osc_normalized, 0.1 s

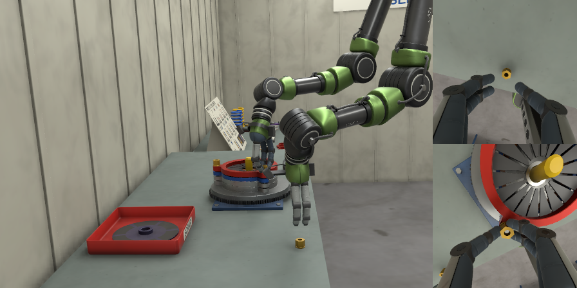R 529 98 126, -2 -7 -100, -39 -92 7, 9, tips 0 -13 144, 12 11 145, -12 15 146. L 425 420 80, -1 8 -100, 15 -99 -8, 34, tips 0 26 146, 12 -26 146, -12 -25 146. Base. Camera 437 1609 519, 15 -97 -20, -99 -14 -6

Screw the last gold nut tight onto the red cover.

[0.000, 0.000, 0.000, 0.000, 0.000, 0.000, 1.00, 0.000, 0.000, 0.000, 0.000, 0.000, 0.000, 0.000, 0.000, 0.000, 0.000, 0.000, 0.000, 0.000, 0.000, 0.000, 0.46, 0.000, 0.000, 0.000, 0.000, 0.000, 0.000, 0.000, 0.000, 0.000, 0.000, 0.000, 0.000]
